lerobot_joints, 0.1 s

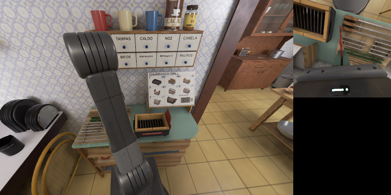R joints -19 27 96 -10 58 13, 498 48 228, 3 -14 -99, -19 97 -14, 4. Torso joints 494. Base. Camera -84 -19 749, 77 -18 -61, -23 -97 0
{"j1.pos": -18.8, "j2.pos": 27.2, "j3.pos": 96.0, "j4.pos": -9.6, "j5.pos": 58.0, "j6.pos": 12.6, "grip.pos": 4, "t1.pos": 493.8, "forward.pos": 0.0, "left.pos": 0.0, "turn_left.pos": 0.0}

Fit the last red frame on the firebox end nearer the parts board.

{"j1.pos": -16.1, "j2.pos": 23.4, "j3.pos": 100.5, "j4.pos": -10.3, "j5.pos": 58.9, "j6.pos": 19.3, "grip.pos": 0, "t1.pos": 493.9, "forward.pos": 0.1, "left.pos": 0.2, "turn_left.pos": 0.0}
